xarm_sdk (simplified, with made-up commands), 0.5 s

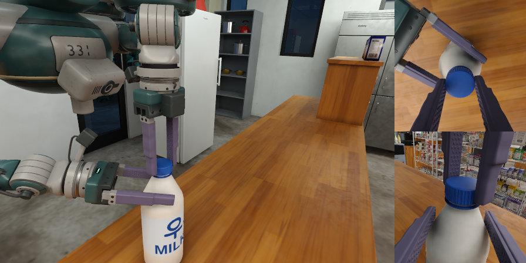R 410 -33 1128, 74 65 -17, 66 -75 0, 67. L 404 -39 1181, 1 0 -100, 10 99 0, 38. Camera 656 -317 1387, -50 79 -36, 83 55 3
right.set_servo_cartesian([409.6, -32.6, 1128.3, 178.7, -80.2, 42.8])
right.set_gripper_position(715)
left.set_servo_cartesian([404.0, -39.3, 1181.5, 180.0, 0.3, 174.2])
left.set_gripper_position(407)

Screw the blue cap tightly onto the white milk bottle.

right.set_servo_cartesian([408.6, -31.7, 1129.4, 179.3, -80.2, 43.5])
right.set_gripper_position(849)
left.set_servo_cartesian([402.3, -38.4, 1179.4, 179.8, 0.0, 172.8])
left.set_gripper_position(642)
